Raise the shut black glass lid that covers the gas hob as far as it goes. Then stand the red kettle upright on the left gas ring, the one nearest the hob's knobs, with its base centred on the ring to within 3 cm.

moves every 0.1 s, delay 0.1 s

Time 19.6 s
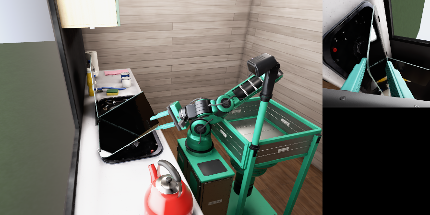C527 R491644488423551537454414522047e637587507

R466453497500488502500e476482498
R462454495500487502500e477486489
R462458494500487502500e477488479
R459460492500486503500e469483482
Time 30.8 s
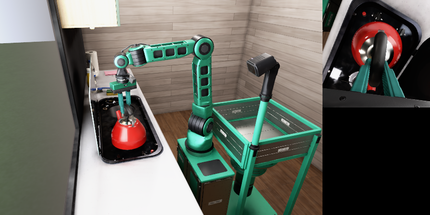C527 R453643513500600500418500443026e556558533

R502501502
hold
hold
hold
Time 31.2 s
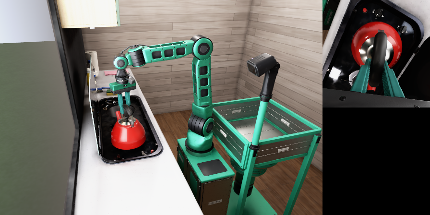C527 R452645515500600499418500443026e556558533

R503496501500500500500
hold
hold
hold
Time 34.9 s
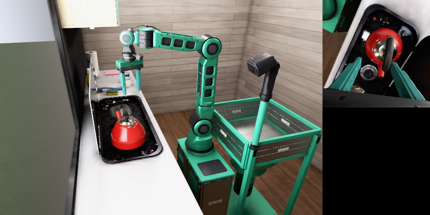C527 R463616518500600500418500443072e567558532

hold
hold
hold
hold
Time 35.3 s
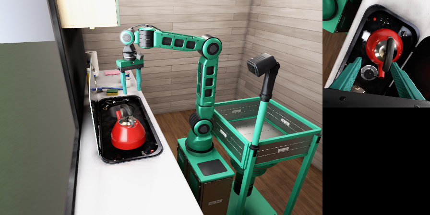C527 R463615518500600500418500443072e567558532

hold
hold
hold
hold
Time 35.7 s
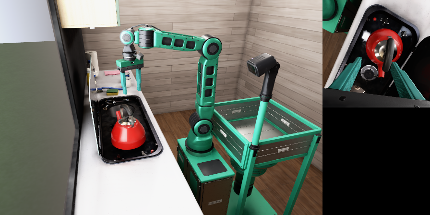C527 R463615518500600500418500443072e567558532

hold
hold
hold
hold
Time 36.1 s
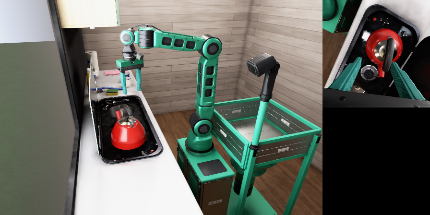C527 R463615518500600500418500443072e567558532

done
